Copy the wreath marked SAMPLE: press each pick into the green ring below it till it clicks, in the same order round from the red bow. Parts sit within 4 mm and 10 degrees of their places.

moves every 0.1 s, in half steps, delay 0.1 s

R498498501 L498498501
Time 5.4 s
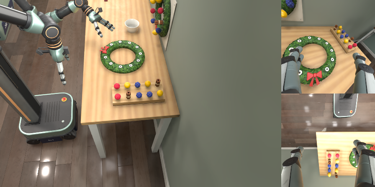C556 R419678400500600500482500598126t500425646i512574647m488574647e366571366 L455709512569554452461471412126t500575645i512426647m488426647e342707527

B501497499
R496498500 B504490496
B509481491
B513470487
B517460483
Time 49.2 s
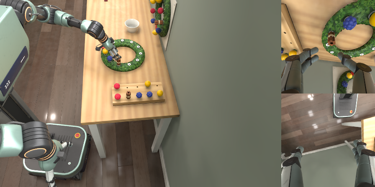C556 R439678292500600500508500600126t500425646i512574647m488574647e379571273 L474724478549587510477502597049t500534645i512467647m488467646e373679505

L491490427500540500500
L491498424500542500500
L491502424502542499500
L491504424502540499500
L491506424500540500500
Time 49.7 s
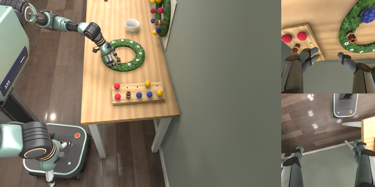C556 R439678292500600500508500600126t500425646i512574647m488574647e379571273 L472723459549587492514501599050t500534645i512467647m488467646e373686499

L491508427500540500500
L491510427500540500500
L492512426499542498500
L493512428501542497500
L493514428502540499500
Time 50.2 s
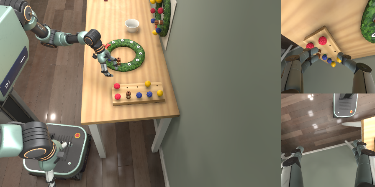C556 R439678292500600500508500600126t500425646i512574647m488574647e379571273 L470726439543587475549501587050t500534645i512467647m488467646e374702480

L493514431500534500500
L493514435500528500500
L493512447500516500500
L494508462500508500500
L496504481
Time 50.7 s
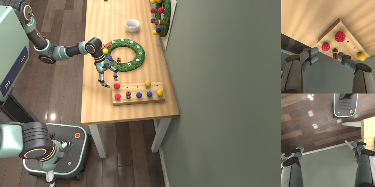C556 R440678292500600500508500600126t500425646i512574647m488574647e379571273 L469729422537587466568500573050t500534645i512467647m488467646e376710457

hold
L497500502
hold
L498498501
hold
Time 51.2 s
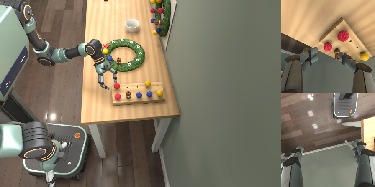C556 R439678292500600500508500600126t500425646i512574647m488574647e379571273 L469730421536587466569500573050t500534645i512467647m488467646e375711452

hold
hold
L510506490
L524516477
L538528465
L540540461
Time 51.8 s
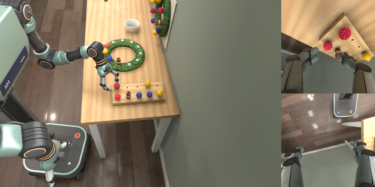C556 R439678292500600500508500600126t500425646i512574647m488574647e379571273 L473734416536587466569500573050t500534645i512467647m488467646e378712444

L531552469
L518558483
L506548494
L500532500
L497516502
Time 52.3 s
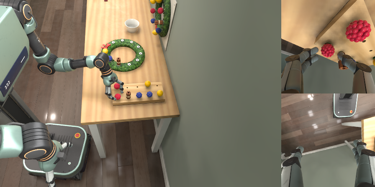C556 R439678292500600500508500600126t500425646i512574647m488574647e379571273 L478746412536587466569500573050t500534645i512467647m488467646e379712438

hold
L498500501
hold
Lt500496500i500504500m500504500
Lt500495500i500505500m500505500
L499500503t500495500i500505500
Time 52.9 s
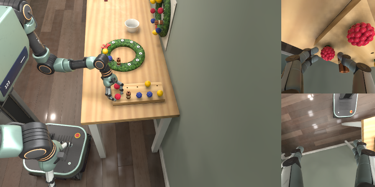C556 R439678292500600500508500600126t500425646i512574647m488574647e379571273 L478747412536587466569500573046t500532646i512468647m488469646e379712438

Lt500495500i500505500m500505500
Lt500495500i500505500m500505500
L498498501t500495500i500505500m500505500
Lt500495500i500505500m500505500
Lt500499500i500501500m500501500
L498496501t500489497i500508498m500507498
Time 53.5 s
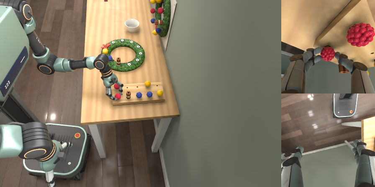C556 R439678292500600500508500600126t500425646i512574647m488574647e379571273 L478747412536587466569500573032t500525646i512476647m488476647e379712438

L498488501t500478491i500517494m500516495
L498478501t500470486i500524491m500523492
L498464501m500522492
L498454501i500524491m500523491
L498456501
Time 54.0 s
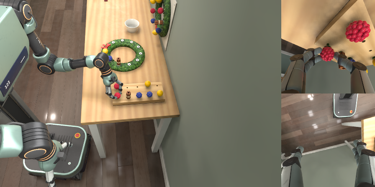C556 R439678292500600500508500600126t500425646i512574647m488574647e379571273 L478742412536587466569500573028t500522645i512476647m488477646e380711438

L498466501
L498480501
hold
hold
hold
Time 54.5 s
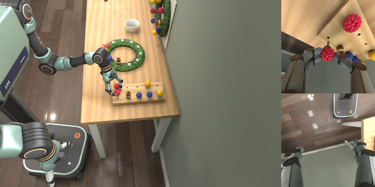C556 R439678292500600500508500600126t500425646i512574647m488574647e379571273 L478736412536587466569500573028t500522645i512476647m488477646e382711438

L498482501
L498464504
L499442510500494500500
L500430521500484500500
L503438546500472500500
L506454570500464500500
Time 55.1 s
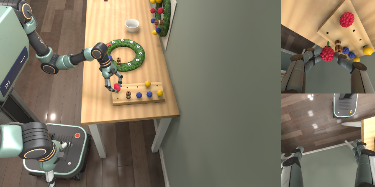C556 R439678292500600500508500600126t500425646i512574647m488574647e379571273 L478726413538587468565500576028t500522645i512476647m488477646e385711438

L507476588500462500500
L509488596500460500500
L508498599500460500500
L509502596499460498500
L510504595499460498500
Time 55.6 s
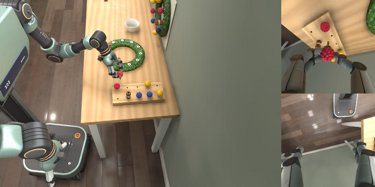C556 R439678292500600500508500600126t500425646i512574647m488574647e379571273 L481720438547587484532500595028t500522645i512476647m488477646e385706466

L509508594500462500500
L509510585500466500500
L508510574500474500500
L505506557502484499500
L502504540
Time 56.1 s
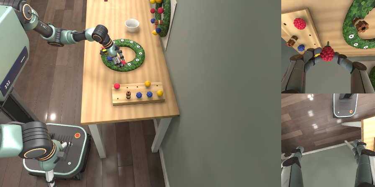C556 R439678292500600500508500600126t500425646i512574647m488574647e379571273 L484722460550587498503500600028t500522645i512476647m488477646e383697485

L499502519
L499500505500500500500
hold
hold
hold
hold
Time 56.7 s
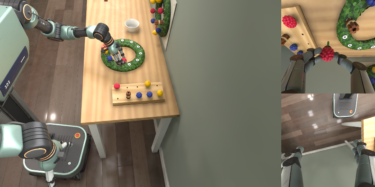C556 R440678292500600500508500600126t500425646i512574647m488574647e379571273 L485723464550587499502500600028t500522645i512476647m488477646e383696487

hold
L504502519498500501500
L513508539
L523516561497500502500
L527524572495500503500
L528534574495498503500
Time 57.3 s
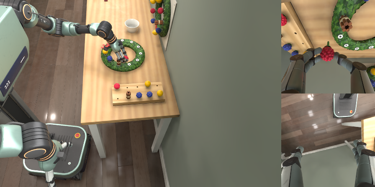C556 R439678292500600500508500600126t500425646i512574647m488574647e379571273 L489726475548587497502502600028t500522645i512476647m488477646e384690494

L526542566
L514544540498500501500
L505542518
L499534503
L497528499
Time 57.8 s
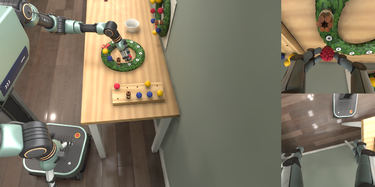C556 R440678292500600500508500600126t500425646i512574647m488574647e379571273 L493738484547588496501504600028t500522645i512476647m488477646e386690493

L496524500
L497522499
L497514499
hold
hold
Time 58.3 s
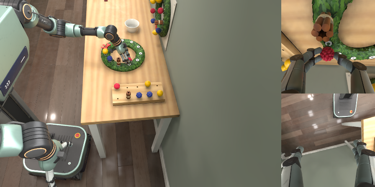C556 R440678292500600500508500600126t500425646i512574647m488574647e379571273 L493743484547588496501504600028t500522645i512476647m488477646e385692491

hold
hold
Lt500473488i500525490m500524491
L499496498
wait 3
L497510499
L497524499
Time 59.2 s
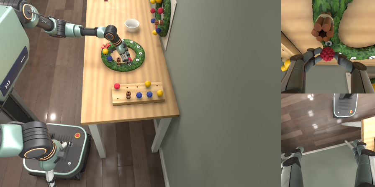C556 R439678292500600500508500600126t500425646i512574647m488574647e379571273 L493743484548588496501504600028t500522645i512477646m488477646e385693491

L497528499
L497522499
L497514499
L496516500
hold
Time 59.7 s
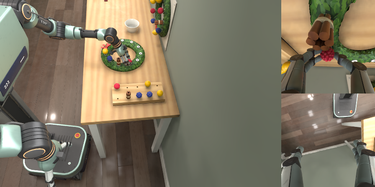C556 R439678292500600500508500600126t500425646i512574647m488574647e379571273 L493746484548587496501503600028t500522645i512477646m488477646e385694489

hold
L496518500
L496520500
L496520500t500472487i500523492m500522492
hold
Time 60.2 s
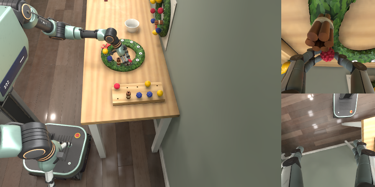C556 R439678291500600500508500600126t500425646i512574647m488574647e380571273 L493747484549587496502503600028t500522645i512477646m488477646e386694488

hold
L496508500
L495498499
L495494499
L496490498
hold
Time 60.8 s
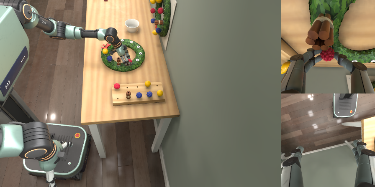C556 R440678292500600500508500600126t500425646i512574647m488574647e379571273 L493747484547588496501504600028t500522645i512477646m488477646e385694489

L496490498500500500500
hold
hold
hold
L500498500t500478491i500518494m500517494
